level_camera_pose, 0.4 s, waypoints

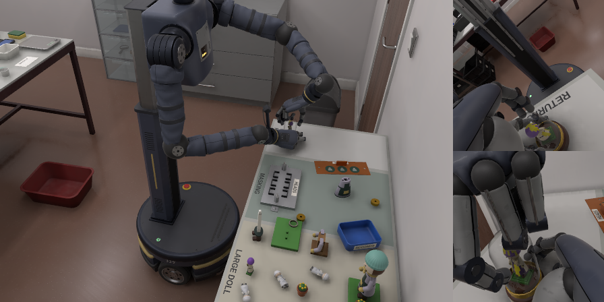R 263 970 1351, 19 64 74, 98 -6 -20, 65, tips 15 8 124, 24 86 125, 7 90 125, -10 40 67, -21 39 60. L 261 899 1354, 0 100 0, 97 0 -24, 51, tips 15 -14 124, 23 -80 126, 6 -80 125, -10 -40 67, -21 -39 59. Base. Camera 986, 0 61 79, 100 0 0
R566743588519564574598494480065t500500500i500500500m500500500r500500500l500500500 L565725589500600500597500476051t500500500i500500500m500500500r500500500l500500500 B500500500

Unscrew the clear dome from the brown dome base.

R565743588518564574598495480058i500491500m499495500 L565725589500600500597500476045i500509500m501503500l499500500
